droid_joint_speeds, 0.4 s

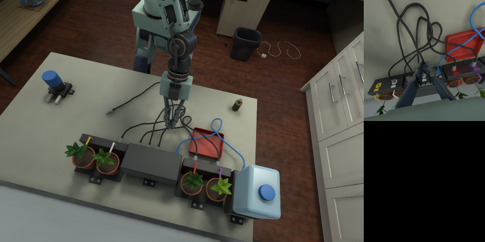R joints -13 33 26 114 -60 25 75, 504 266 99, 38 7 -92, -19 98 0, 12. Torso joints 373. Base. Camera 790 371 703, -45 -10 -89, -37 93 8

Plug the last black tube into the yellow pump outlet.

[-0.11, 0.41, -0.08, -0.47, -0.01, 0.09, -0.01, 1.00, 0.000, 0.000, 0.000, 0.000]
